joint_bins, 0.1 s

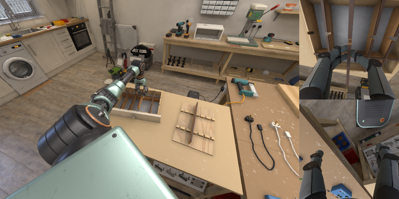R joints -32 6 141 1 -108 -87, 237 -263 61, 2 -7 -100, -1 100 -7, 126, tips 0 -75 146, 12 74 147, -12 74 147. L joints 26 50 67 47 -99 -69, 488 591 130, 3 -4 -100, -61 79 -5, 2, tips 0 10 145, 12 -9 147, -12 -9 147. Torso joints 817. Base. Head 49 45. Camera 105 63 721, 46 53 -71, 75 -66 0

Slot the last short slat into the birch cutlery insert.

128 128 128 128 128 128 255 128 128 128 128 128 128 128 128 128 128 128 127 128 128 128 0 128 128 128 128 128 128 128 128 128 128 128 128 128 128 128
